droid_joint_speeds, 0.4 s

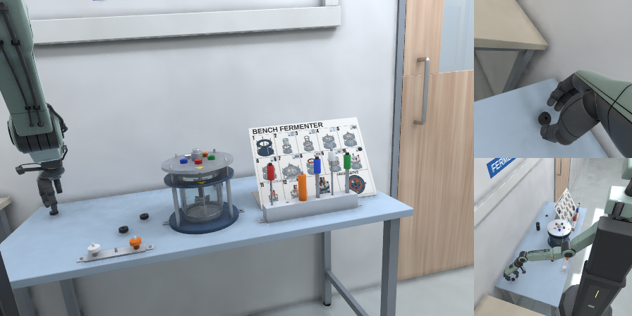R joints -108 37 44 10 -45 -17, -186 672 46, 0 0 -100, -50 86 0, 41, tips 19 26 149, 30 86 150, 8 86 150, -13 48 79. Torso joints 713. Base. Camera 321 -535 439, 17 95 -24, 98 -20 -8

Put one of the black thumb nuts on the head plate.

[0.00, 0.11, -0.40, 0.07, 0.29, -0.09, 0.65, 0.000, 0.000, 0.000, 0.000, 0.000, 0.000, 0.000, 0.000, 0.000, 0.000, 0.000, 0.000, 0.000, 0.000, 0.000, 0.000]
